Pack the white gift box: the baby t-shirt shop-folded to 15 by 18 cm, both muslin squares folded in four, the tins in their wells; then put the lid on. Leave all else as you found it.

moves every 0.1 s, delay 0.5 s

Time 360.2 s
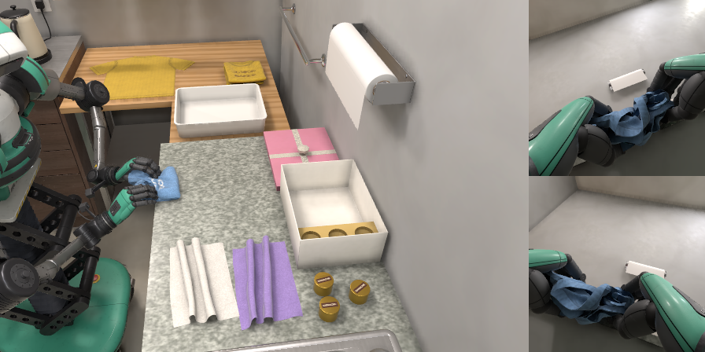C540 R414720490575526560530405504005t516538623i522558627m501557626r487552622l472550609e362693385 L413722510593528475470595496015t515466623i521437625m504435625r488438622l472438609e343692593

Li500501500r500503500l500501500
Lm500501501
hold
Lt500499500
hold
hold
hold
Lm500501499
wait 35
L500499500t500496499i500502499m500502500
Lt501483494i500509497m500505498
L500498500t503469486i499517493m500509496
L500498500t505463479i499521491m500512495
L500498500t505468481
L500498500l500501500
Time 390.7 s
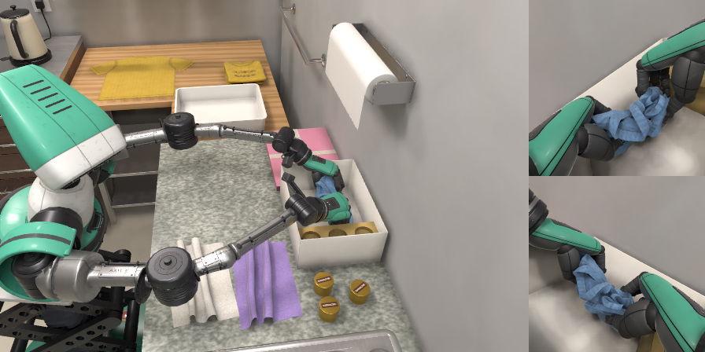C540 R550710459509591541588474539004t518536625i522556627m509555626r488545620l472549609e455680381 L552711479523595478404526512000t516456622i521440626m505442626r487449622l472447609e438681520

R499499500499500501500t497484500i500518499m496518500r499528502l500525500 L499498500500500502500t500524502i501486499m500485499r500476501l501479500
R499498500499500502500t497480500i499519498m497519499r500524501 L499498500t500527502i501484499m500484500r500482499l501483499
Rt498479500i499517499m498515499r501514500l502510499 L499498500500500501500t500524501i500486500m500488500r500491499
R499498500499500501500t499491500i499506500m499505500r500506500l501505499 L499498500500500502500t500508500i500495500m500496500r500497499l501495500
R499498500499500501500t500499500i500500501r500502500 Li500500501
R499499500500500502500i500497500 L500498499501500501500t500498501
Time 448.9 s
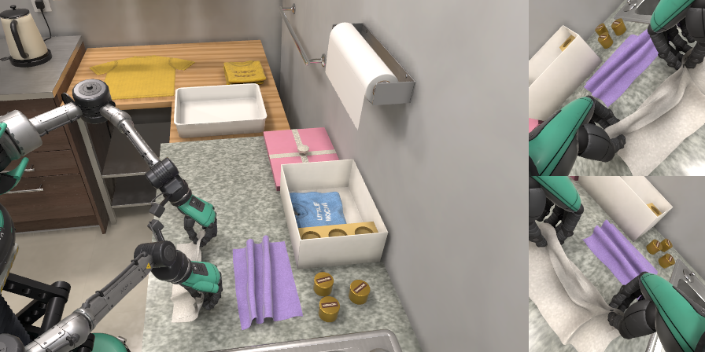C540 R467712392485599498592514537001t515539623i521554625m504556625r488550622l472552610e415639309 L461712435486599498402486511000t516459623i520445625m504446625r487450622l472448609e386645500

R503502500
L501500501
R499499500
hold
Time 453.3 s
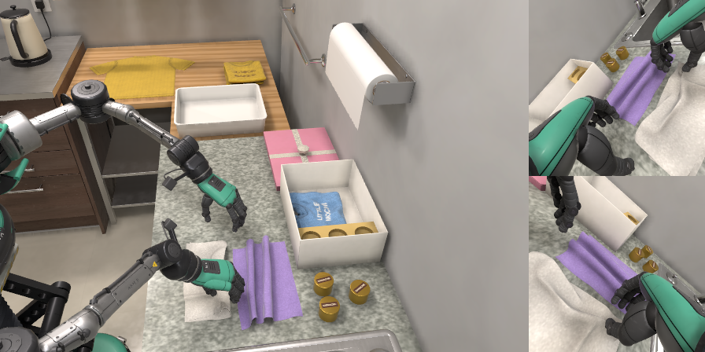C540 R477712395502600505597496524025t515528624i521568625m504569625r487569621l472571609e416640312 L475702444499600496408501539067t515494624i521412625m504412625r488411622l473409609e384646503

R500506500 L494496500501510499500
R500505500 L494497499501509500500
R500505500 L495498499501509500500
R499503500 L497498499500507500500e500498500
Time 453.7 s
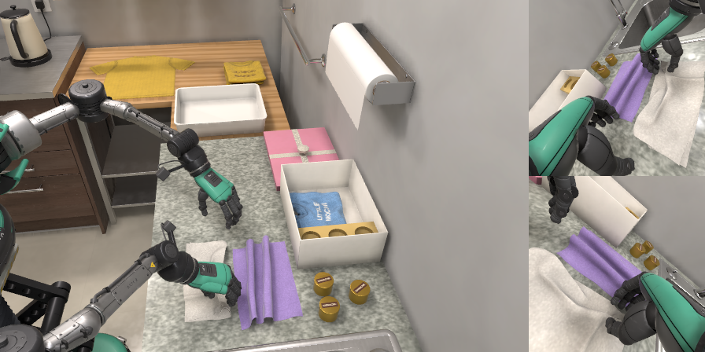C540 R475716395503600504598496520025t515528624i521567625m504568626r487569621l472571609e417641313 L471700446499600498416501554067t515494624i521412625m504412625r488411622l473409608e381647505

R499502500 L498499500500504500500
hold
hold
hold
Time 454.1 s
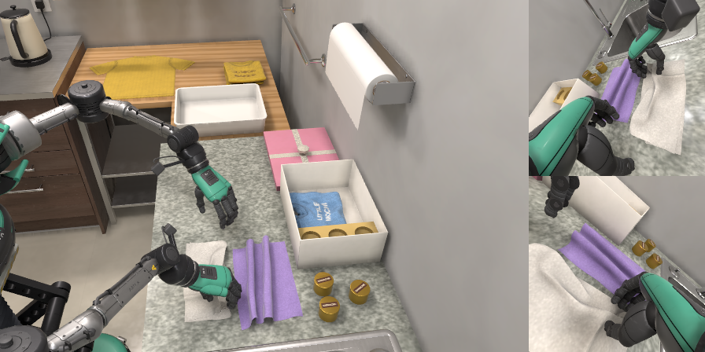C540 R475718395503600504598496520028t515525624i521568625m504569625r487569621l472571609e417642314 L469699446500600500425500566067t515494624i521412625m504412625r488411622l473409608e380648506

R499500500t500496500i500503500m500503500r500503500l500503500
R498501500t500490500i500509500m500509500r500509500l500509500
R497501500500500501500t500486500i500510500m500510500r500511500l500510500
R496500499t500486500
R496500499t500489500l500503500
R497500500t500493500
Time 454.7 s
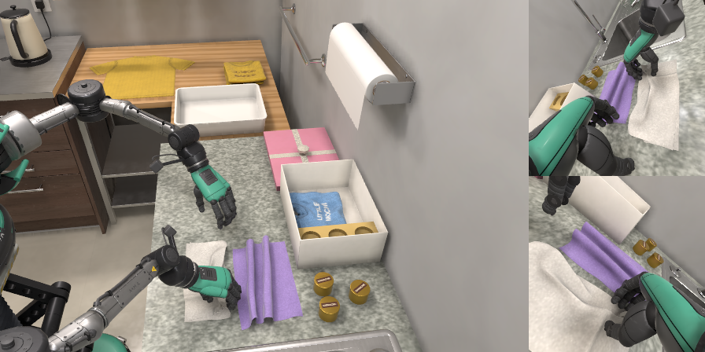C540 R475719395503600504598496520028t515525624i521568625m504569625r487569621l472571609e417643314 L468698446500600500428500570067t515494624i521412625m504412625r488411622l473409608e380647506

R497500500
R497500500t501499500
Rt501501500
Rt500503500
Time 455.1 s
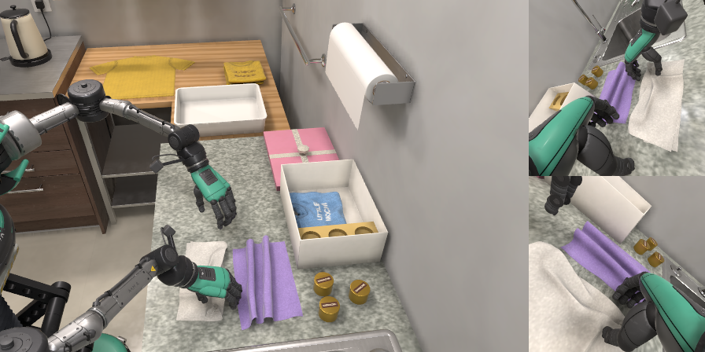C540 R474719395502600504598497520049t515514624i521578625m504578625r487579622l472581609e417643314 L468698446500600500428500570067t515494624i521412625m504412625r488411622l473409608e380647506

Rt500504500
Rt500504500
Rt500504500
Rt500504500
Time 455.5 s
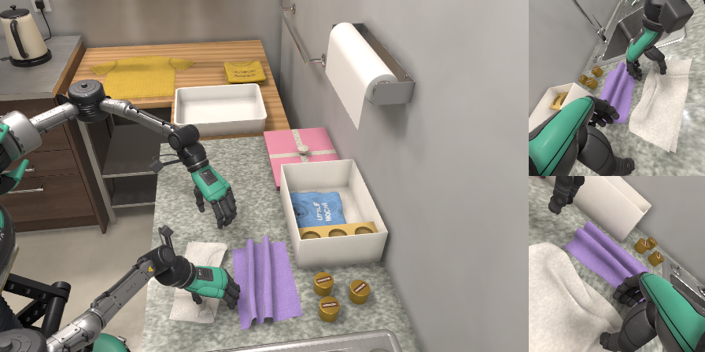C540 R473719395502600504598497520056t515508624i521579625m504579625r487580621l472582609e417643313 L468698446500600500428500570067t515494624i521412625m504412625r488411622l473409608e380647506

Rt500504500
hold
Rt500503500
hold
R500498499 L500500499500501500500
R499494499 L499500498500503500500
R500489499500499498500t500499500 L498500495500505500500
R500484497500497497500e496490494 L498500493500507500500
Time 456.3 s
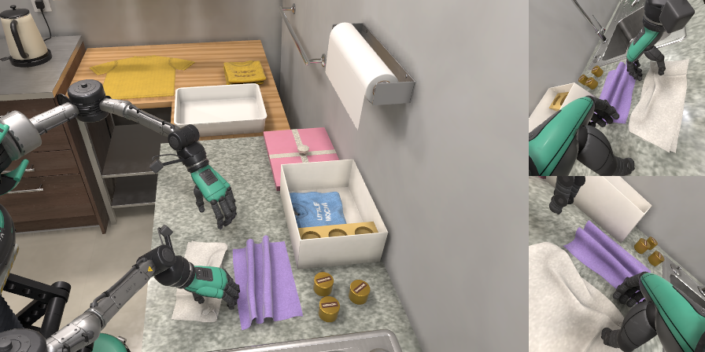C540 R473719395502600504598497520049t515515624i521579625m504579625r487580621l472582609e417643313 L468698446500600500428500570067t515494624i521412625m504412625r488411622l473409608e380647506

R500481494501496498500 L497501490500510500500
R500479490501494498500 L497502488500512500500
R499480485501492498500t500499500 L497504485500513500500
R500479481502491498500 L498503483499513500500
R501481477502491498500 L498504482499513501500
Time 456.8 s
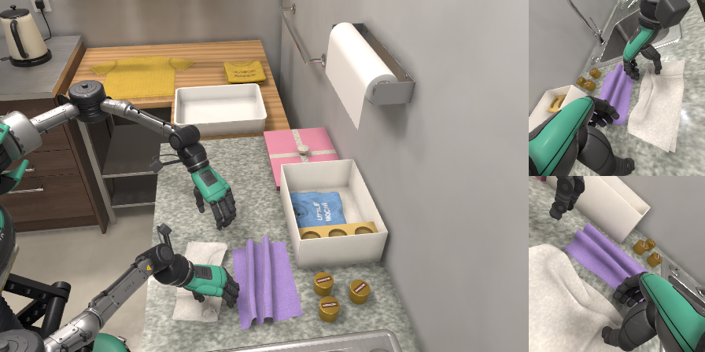C540 R473718395502600504598497521048t515516624i521579625m504579625r487580621l472582609e416642312 L468698445500600500431500572067t515494624i521412625m504412625r488411622l473409608e381648506

R501482475501490498500 L498504481499514501500
R501484474501490498500e482496477 L498505481500514501500
R503485475502491498500e482497479 L498505481500514501500
R503487475502491498500 L498505480500514501500
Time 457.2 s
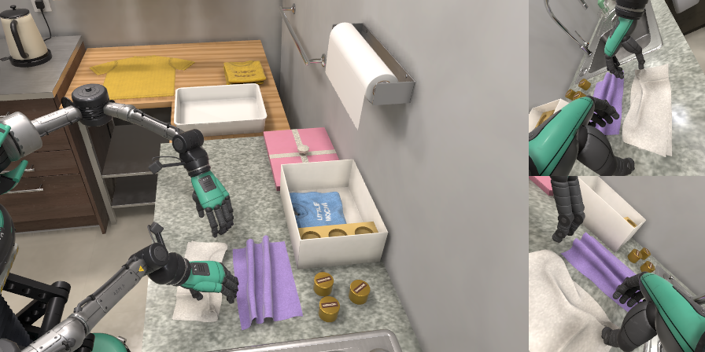C540 R473708391506600506595492530049t515515624i521579625m504579625r487580621l472582609e413638305 L467699439500600500445500583067t515494624i521412625m504412625r488411622l473409608e384649503

R503487473501491498500 L499506479500514500500
R503489472501491498500 L499508479500514500500
R504490472502491497500 L498509479499513501500e513504480
R504492471502491497500 L498514480499512501500
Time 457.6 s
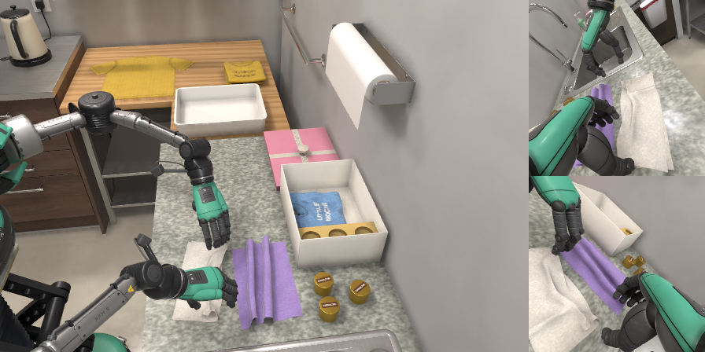C540 R473701380508599509590489543049t515515624i521579625m504579625r487580621l472582609e405637294 L466702431498600499463500593067t515494624i521412625m504412625r488411622l473409608e389652498

R504493470502490497500 L499519481499511500500
R503495475502491497500 L499522485499509500500
R503497482501494498500 L499521492499505500500
R502499490500496499500 L499518497
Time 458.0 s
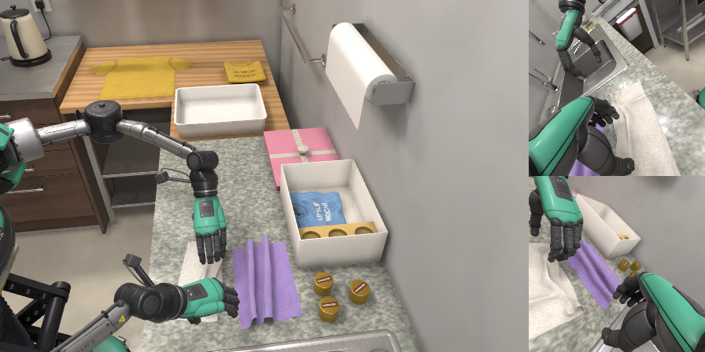C540 R475695369510599513582485555049t515514624i521579625m504579625r487580621l472582609e396638285 L465704422498600500484500599067t515494624i521412625m504412625r488411622l473409608e395655490

R501500495 L500513500
L500507500
R499500500500500501500
L499500500
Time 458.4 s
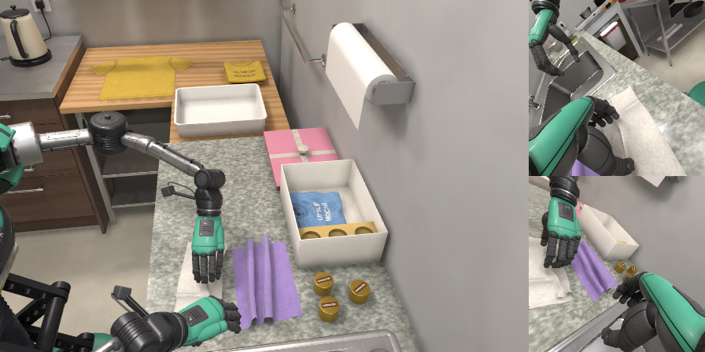C540 R476692357512598518573479565049t515514624i521579625m504579625r487580621l472582609e389642279 L465712414496600499501501600067t515494624i521412625m504412625r488411622l473409608e399659481

hold
R500499500
hold
L500500500
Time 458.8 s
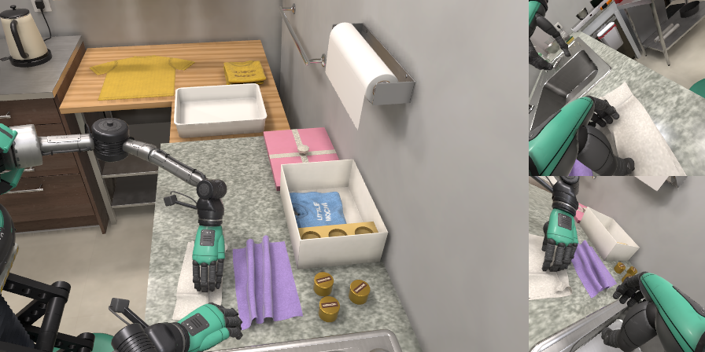C540 R477692354512598518571478567049t515514624i521579625m504579625r487580621l472582609e388643278 L465718413496600498502502600067t515494624i521412625m504412625r488411622l473409608e399662480

L500501500501500500500
hold
Lm501500500
hold
hold
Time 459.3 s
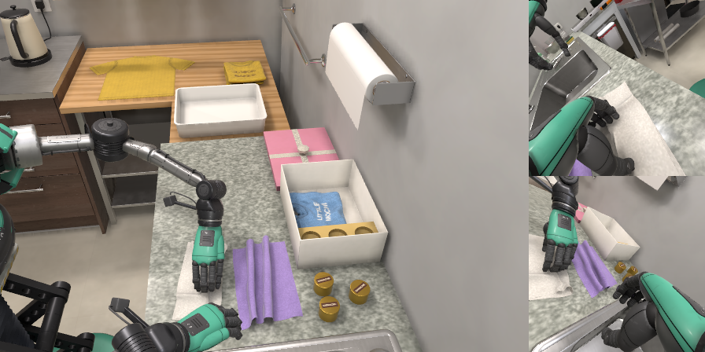C540 R477692354511598519571479567049t515514624i521579625m504579625r487580621l472582609e388643278 L465718413496600498502502600067t515494624i521412625m504412625r488411622l473409608e399662480

hold
L500501500501500500500t500495500i500505500m500505500r500505500l500507501
L500502500502500500500t500490500i500511500m500511500r500510500l500513501
R500500500 Lt500489500i500512500m499512500r500512500l500513500
Lt500489500i500512500m499512500r500512500l500510500
Lt500490500i500505500m500510500r500505500l500504500
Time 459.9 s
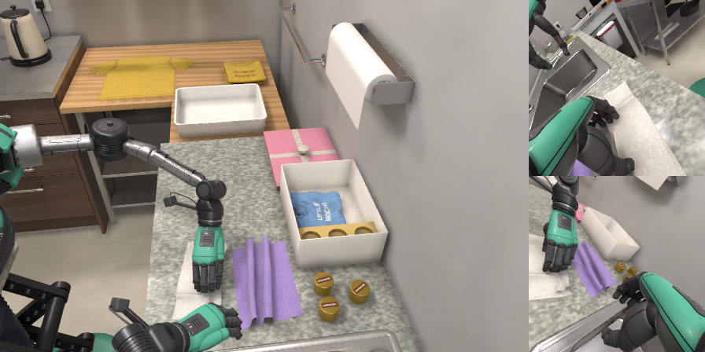C540 R477692354511598518571479567049t515514624i521579625m504579625r487580621l472582609e388643278 L465719413497600499502501600067t515494624i521412625m504412625r488411622l473409608e399662480

Lt500497500i500505500m500504500r500505500l500504500
Lt500497500i500503500m500504501r500504500
Li500501500m500500501r500506500l500504500
Lt501494499i500503500m500502500r500506500l500504500
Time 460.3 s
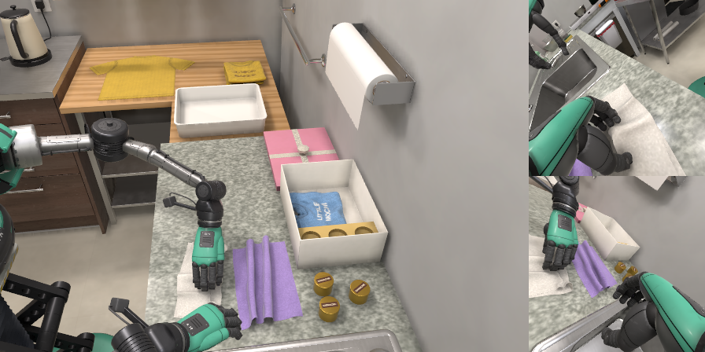C540 R477692354511598519571479567049t515514624i521579625m504579625r487580621l472582609e388643278 L465719413497600500502500600047t515485625i521423625m504422625r488422622l473423609e400662480

Lt501489498i500506499m500503499r500505500l500505500
hold
Lt500493499i500505499m500503500r500503500l500503500
Lt500498500i500502500r500503500l500503500
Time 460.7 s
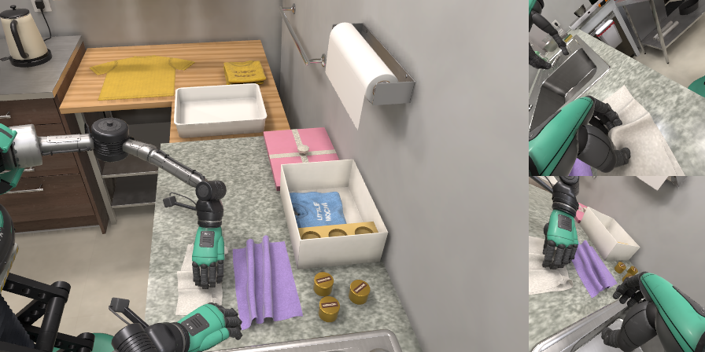C540 R477692354511598518571479567049t515514624i521579625m504579625r487580621l472582609e388643278 L465719413497600500502500600035t515479625i521429625m504429625r488429622l473428609e400662480

Lt500501501
Lm500501501r500502500l500502500
Lm500501501r500502500l500502500
Lr500502500l500502500
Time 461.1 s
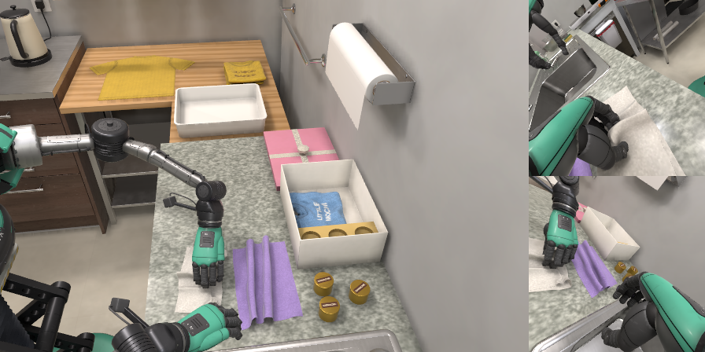C540 R477692354511598518571479567049t515514624i521579625m504579625r487580621l472582609e388643278 L465719413497600500502500600021t516469623i521434625m504432624r488434622l473433609e400662480

Lt500497499i500503500m500502500r500502500l500502500
Lt500494499i500504500m500503500
Lt500493498i500504499r500501500l500501500
Li500503499m500503500r500502500l500502500
Lt500496499i500503499
Li500502500
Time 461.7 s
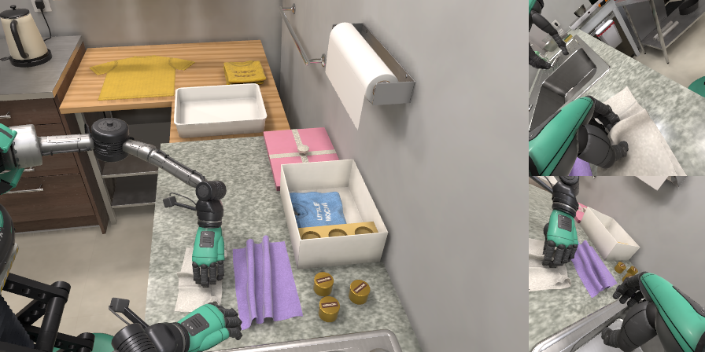C540 R477692354511598519571479567049t515514624i521579625m504579625r487580621l472582609e388643278 L465719413497600500502500600019t516470624i521436625m504434625r488438622l473437609e400662480

Lr500501500l500501500
Li500501500m500501500r500501500l500501500
Lt500498500r500502500l500502500
Li500502500m500502500
hold
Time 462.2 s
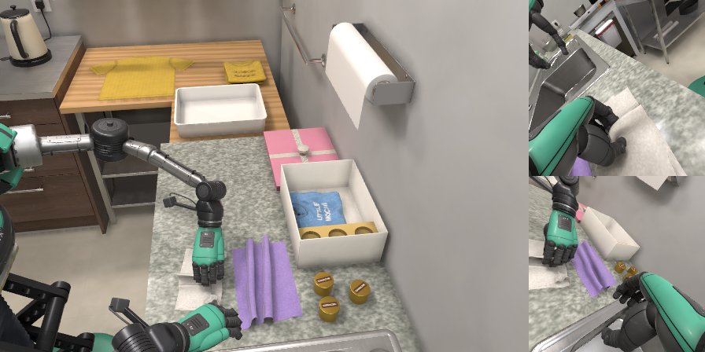C540 R477692354511598519571479567049t515514624i521579625m504579625r487580621l472582609e388643278 L465719413497600501502500600009t516463622i521440624m504438624r488441622l472439609e400662480

Lt500498500r500501500l500501500
Lt500497499i500502499m500502500r500501500l500501500
hold
Lt500497499i500502500r500501500l500501500
Lr500501500
hold
Lt500497499m500501500r500501500l500501500
Li500502499
Lr500501500
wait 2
